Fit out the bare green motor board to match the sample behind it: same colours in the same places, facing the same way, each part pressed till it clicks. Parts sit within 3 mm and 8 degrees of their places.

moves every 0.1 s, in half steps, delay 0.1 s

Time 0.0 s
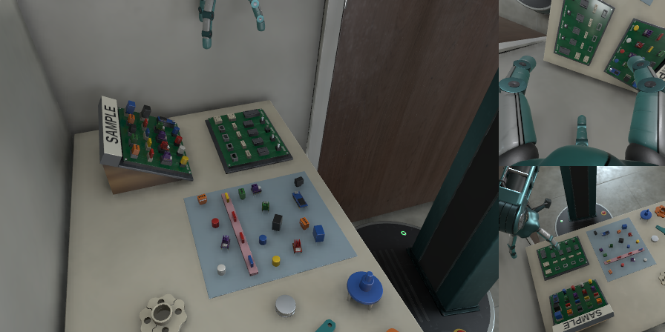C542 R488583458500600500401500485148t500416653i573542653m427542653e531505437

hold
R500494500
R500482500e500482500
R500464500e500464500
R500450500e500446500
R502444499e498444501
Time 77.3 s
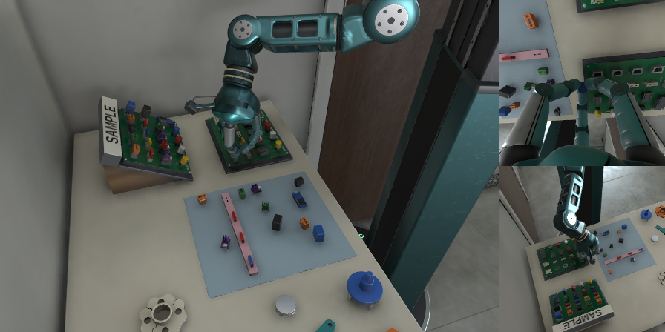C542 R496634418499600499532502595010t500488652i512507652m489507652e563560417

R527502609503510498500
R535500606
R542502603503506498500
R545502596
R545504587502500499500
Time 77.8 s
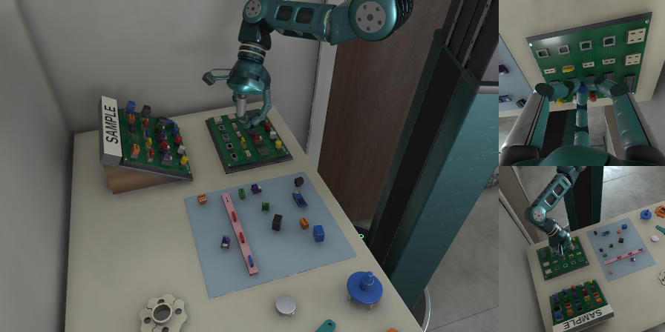C542 R505634445499600499539501592010t500488652i512507652m489507652e560560420

R536510567
R526518545502496499500
R515516522
R505510509
hold
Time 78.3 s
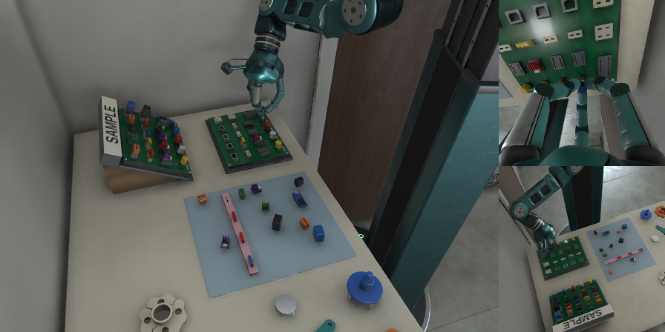C542 R512637457499600500537501593010t500488652i512507652m489507652e557560424

hold
hold
R500508500502500499500
R503514501503500498500
R503516501
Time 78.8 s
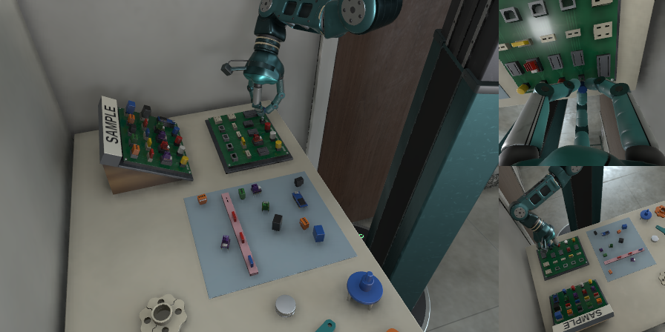C542 R512638457500600501537499593010t500488652i512507652m489507652e557560424

R500512500
R500510500
R500508500501500502500
hold
R500504500
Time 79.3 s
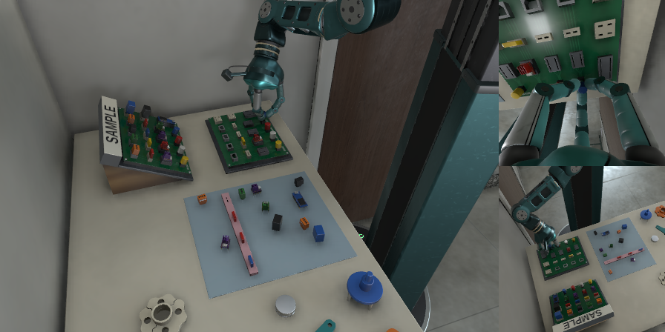C542 R512641457500600502537498593009t500488652i512507652m489507652e557560424

hold
Rt500507497i490494494m510495495
hold
R500496500
R500492500
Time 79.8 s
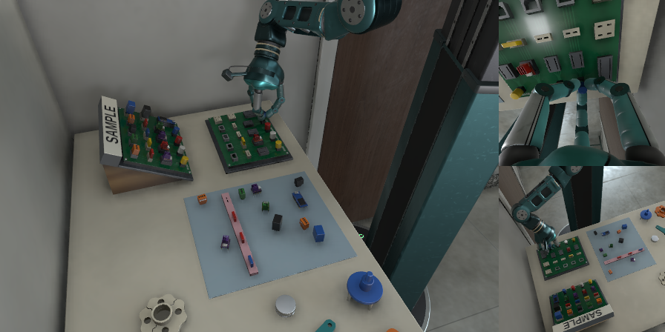C542 R512641457499600502537498593009t500488652i512507651m488507652e557560424

R499492498
R498494497
R500500496
R501506497
R500510500
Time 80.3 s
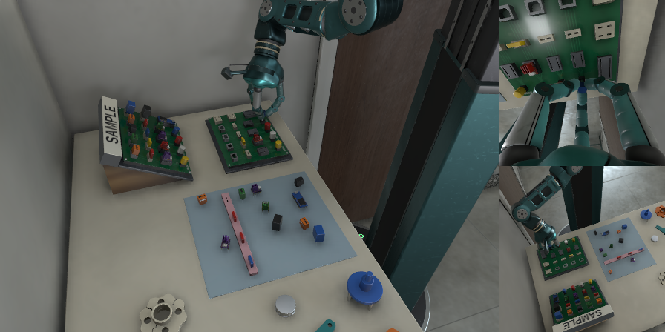C542 R512640457499600502537498593009t500488652i512507651m488507652e557560424

R499510503
hold
hold
hold
R502502499
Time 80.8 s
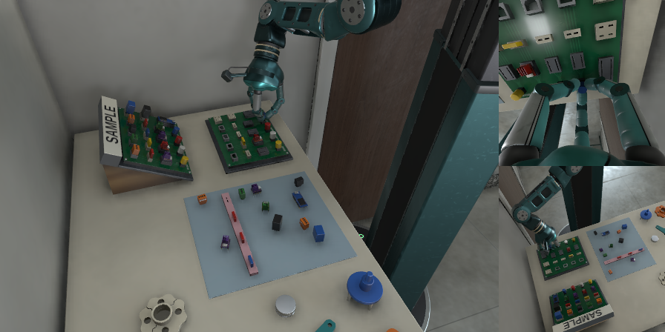C542 R512641457499600502537498593009t500488652i512507651m488507652e557560424

R500506500
R500506500
R500506500
hold
hold
